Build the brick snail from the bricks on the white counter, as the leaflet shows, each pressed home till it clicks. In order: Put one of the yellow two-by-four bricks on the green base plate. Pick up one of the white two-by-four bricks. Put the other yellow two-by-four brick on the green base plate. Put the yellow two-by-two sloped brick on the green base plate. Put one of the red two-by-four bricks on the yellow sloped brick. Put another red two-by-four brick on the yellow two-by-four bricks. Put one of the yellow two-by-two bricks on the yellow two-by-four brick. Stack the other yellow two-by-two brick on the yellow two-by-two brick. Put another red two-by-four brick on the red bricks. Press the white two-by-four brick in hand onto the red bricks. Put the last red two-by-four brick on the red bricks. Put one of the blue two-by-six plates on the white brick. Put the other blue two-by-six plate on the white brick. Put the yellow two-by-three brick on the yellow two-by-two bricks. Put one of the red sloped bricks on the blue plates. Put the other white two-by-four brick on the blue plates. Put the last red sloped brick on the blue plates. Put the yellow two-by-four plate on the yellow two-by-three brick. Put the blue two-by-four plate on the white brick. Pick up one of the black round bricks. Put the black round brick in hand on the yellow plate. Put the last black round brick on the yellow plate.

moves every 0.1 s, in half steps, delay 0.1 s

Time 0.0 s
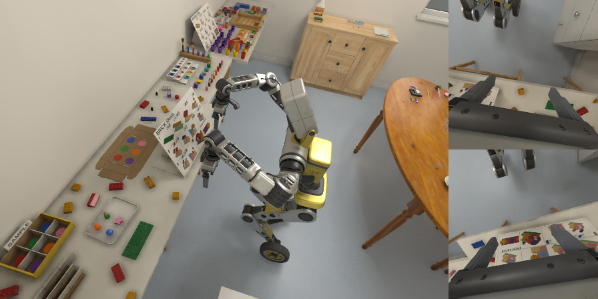C548 R514729501500600500467500406110e574687539 L504723407500600500468500405110e561686365

hold
R500496500 L500496500
R500488500e500488500 L500488500e500488500
R500476500e500474500 L500476500e500474500
R500464500e500464500 L500466500e500464500
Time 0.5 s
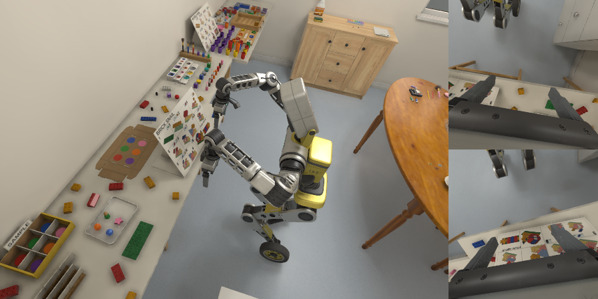C548 R514727501500600500467500406110e574686539 L504721407500600500468500405110e561685366

R500456500e500460498 L500456500e500460502
R500450500e500458496 L500450500e500456504
R500454500e500458498 L500454500e500458502
R500460500e500460500 L500460500e500460500
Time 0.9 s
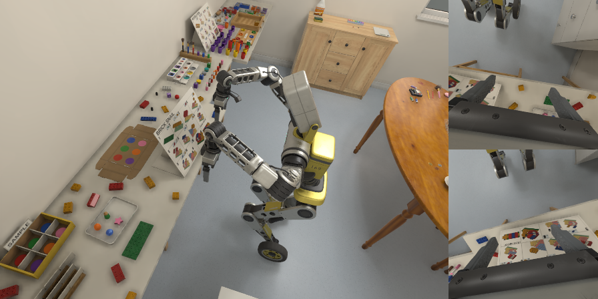C548 R514717501500600500467500406110e574678538 L504711407500600500468500405110e561676366

R500462500e500460500 L500462500e500460500
R500460500e500460500 L500460500e500460500
R500462500e500460500 L500460500e500460500
R500462500e500460500 L500460500e500460500
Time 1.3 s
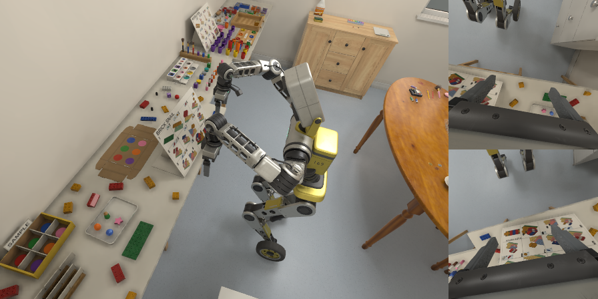C548 R514708501500600500467500406110e574669538 L504702407500600500468500405110e561667366

R500460500e500460500 L500460500e500460500
R500460500e500460502 L500462500e500460500
R500460500e500460500 L500460500e500460500
R500460500e500460500 L500460500e500460500
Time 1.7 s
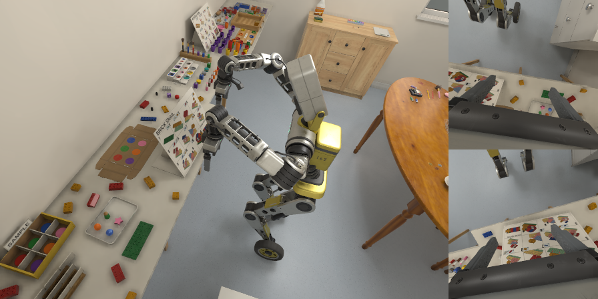C548 R514700501500600500467500406110e574660538 L504693407500600500468500405110e561658366

R500460500e500460500 L500460500e500460500
R500462500e500460500 L500462500e500460500
R500464500e500462502 L500462500e500462498
R500462500e498462502 L500464500e500462498
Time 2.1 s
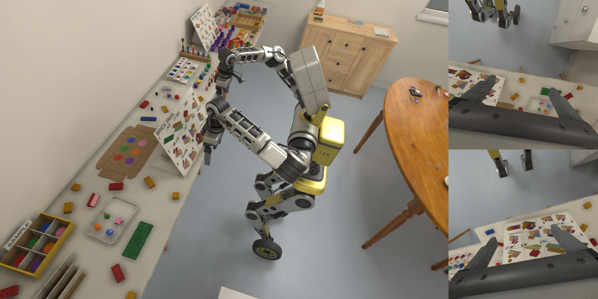C548 R514691501500600500467500406110e574651538 L504685407500600500468500405110e561650366

R500468500e498462504 L500468500e500462496
R500478500e500468504 L500478500e500472496
hold
hold
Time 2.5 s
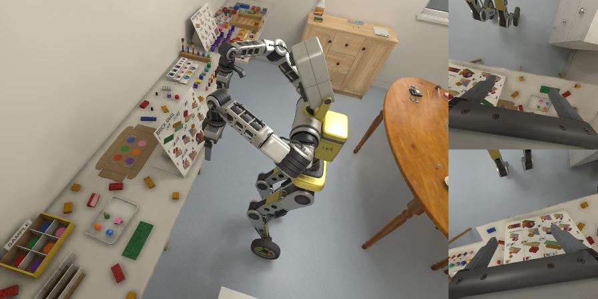C548 R514685501500600500467500406110e574643539 L504679407500600500468500405110e561642365

hold
hold
hold
hold
B501500496
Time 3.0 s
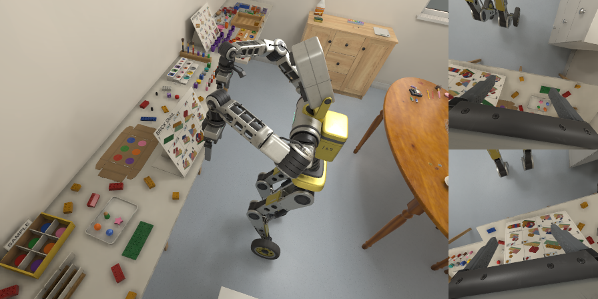C548 R514685501500600500467500406110e574643539 L504679407500600500468500405110e561642365

B502500488
B504500478
L498498502 B506500468
R500500502 B507500459
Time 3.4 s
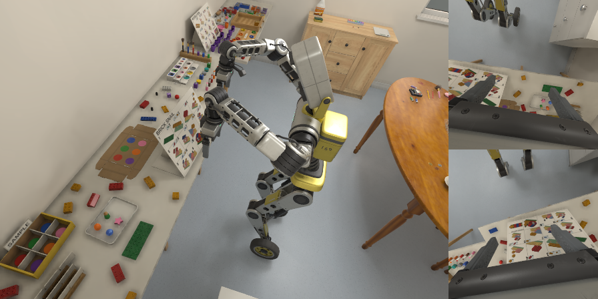C548 R515685505500600500464500407110e576643541 L502679411500600500465500406110e557642368

L498500502 B508499451
R500498502 L500500502 B510499443
B511499437
R499500502 B512500431
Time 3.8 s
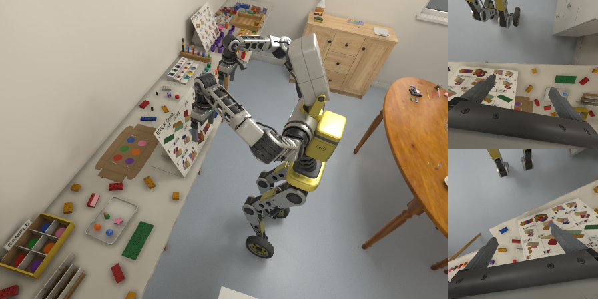C548 R519685522500600500451500413110e585643549 L492679431500600500452500412110e540642380

L501500502 B513500427
B513499423
R501500502 B514498421
R503500501 B514499419
